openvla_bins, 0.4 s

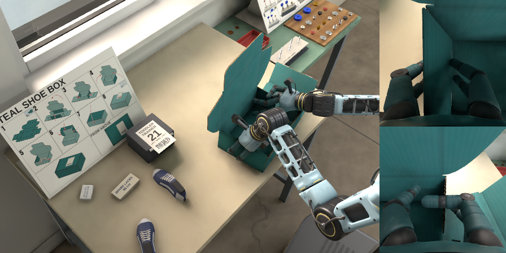R 265 -107 1381, -73 -17 66, 59 -64 50, 13, tips 18 -49 131, 19 -19 94, -19 17 131, -19 -75 127. L 164 71 1281, -31 39 87, 59 -64 50, 31, tips 19 19 132, 19 -28 131, -19 -28 131, -19 29 131. Base. Camera 1866, 1 -61 -79

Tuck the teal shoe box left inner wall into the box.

128 128 128 128 128 128 32 128 128 128 128 128 128 128 128 128 128 128 128 125 131 126 128 128 128 0 128 110 115 128 165 108 128 165 106 128 91 109 128 128 128
